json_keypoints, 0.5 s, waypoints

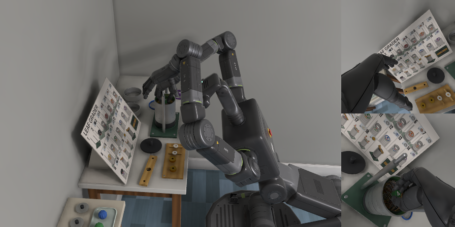R 487 -175 155, 2 -9 -100, 99 15 1, 12, tips 15 34 124, 21 61 125, 4 61 125, -13 57 122, -28 59 109. L 477 71 350, 0 0 -100, -100 0 0, 96, tips 15 12 123, 21 -106 124, 4 -106 125, -13 -107 122, -28 -104 102. Base. Camera 343 1272 1132, 7 -81 -59, -100 -8 0
{"right": {"points": [484.1, -164.7, 274.2, 470.7, -177.7, 154.6, 502.8, -172.9, 154.8], "thumb": [14.9, 33.6, 123.9], "index": [20.7, 60.7, 124.9], "middle": [3.6, 61.4, 124.9], "ring": [-12.6, 56.5, 121.7], "little": [-27.8, 58.6, 109.5]}, "left": {"points": [476.9, 70.4, 469.9, 418.6, 70.5, 350.0, 534.6, 70.6, 349.8], "thumb": [15.1, 12.0, 123.1], "index": [21.1, -105.6, 124.2], "middle": [4.0, -106.2, 125.3], "ring": [-12.5, -106.9, 121.5], "little": [-28.1, -104.4, 102.2]}, "base": [0.0, 0.0, 0.000]}

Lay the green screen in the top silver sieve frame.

{"right": {"points": [484.0, -164.3, 271.0, 467.3, -177.9, 151.3, 506.0, -172.1, 151.7], "thumb": [14.8, 30.8, 124.3], "index": [20.8, 65.1, 125.1], "middle": [3.5, 65.7, 125.2], "ring": [-12.6, 59.6, 121.7], "little": [-27.8, 61.7, 109.5]}, "left": {"points": [476.8, 70.5, 470.0, 418.4, 70.6, 350.1, 534.4, 70.6, 349.8]}, "base": [0.0, -0.1, 0.000]}
